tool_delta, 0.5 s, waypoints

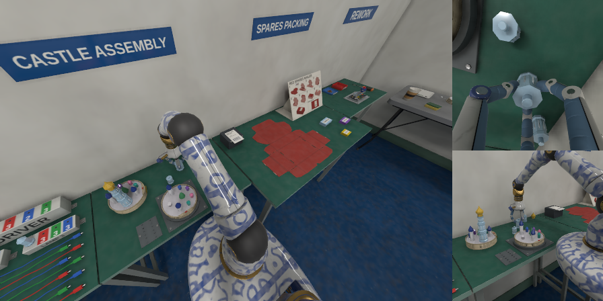R -277 694 541, -1 100 -1, -41 0 91, 34, tips 0 -25 145, 21 13 145, -22 12 145. Base. Camera 739, 0 73 68, 100 0 0

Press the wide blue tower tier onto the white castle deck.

R499497456500500500484t500537477i459475464m542477464 B500500500
